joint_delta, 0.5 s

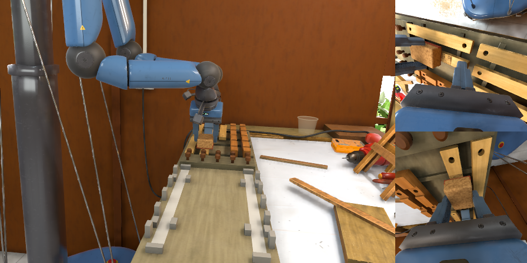R joints -6 -6 97 24 -83 -73, 413 -94 80, 10 42 -90, -98 22 0, 50. L joints -15 7 79 27 -85 0, 438 11 65, -10 -45 -89, 20 87 -46, 0. Torso joints 815. Base. Camera 241 -1128 349, 14 96 -24, 99 -13 4

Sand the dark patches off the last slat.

R521495497501496478490 L498501495500504500500 B500500500
